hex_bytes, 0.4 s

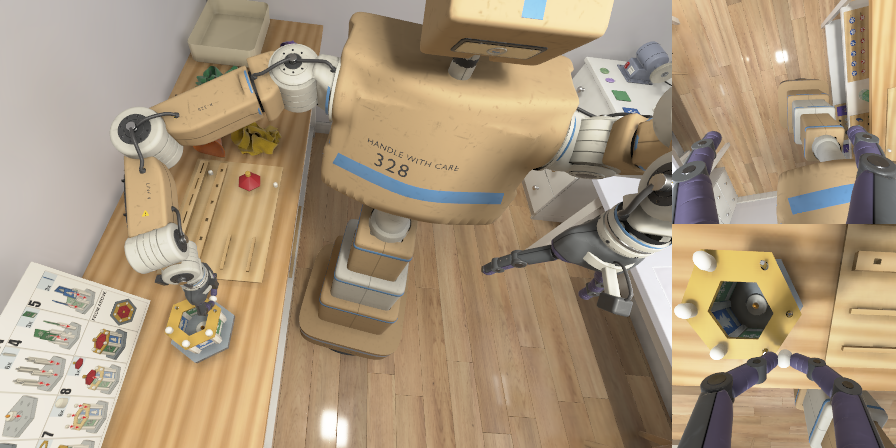R -245 820 242, 0 100 1, 6 -1 100, 10, tips 0 -14 146, 0 13 146. L 347 439 169, 0 100 0, -97 0 23, 126, tips 0 75 146, 0 -74 147. Base. Camera 972, 7 86 50, 100 -8 0

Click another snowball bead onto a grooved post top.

7DA70185E800800800FFF8008008008008008007FF7FB7FF800800800000800800800800800800800800800
